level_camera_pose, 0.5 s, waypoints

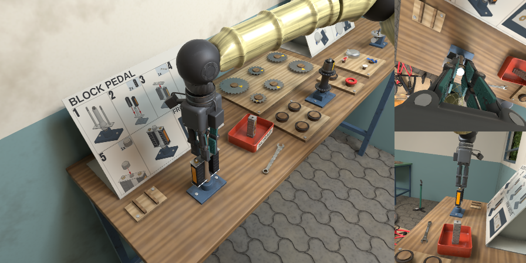R -14 511 515, 0 100 0, 63 0 78, 17. Camera 667, -4 66 75, 100 6 0
R497628379500600500563500578017

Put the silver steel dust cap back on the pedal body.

R497628379501600500598500480011
